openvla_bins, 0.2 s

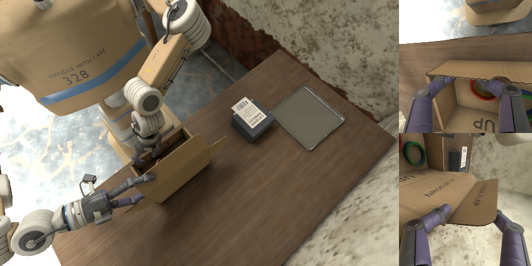R -125 130 504, 86 -28 43, 19 -61 -77, 48, tips 0 -33 146, 0 32 146. L -184 88 722, -21 53 82, 77 -43 47, 30, tips 0 23 146, 0 -24 146. Base. Camera 1585, -3 -36 -93

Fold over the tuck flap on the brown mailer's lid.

123 122 132 92 147 126 97 128 128 128 128 128 129 128 128 128 128 128 128 60 128 128 128 128 128 128 128 128 128
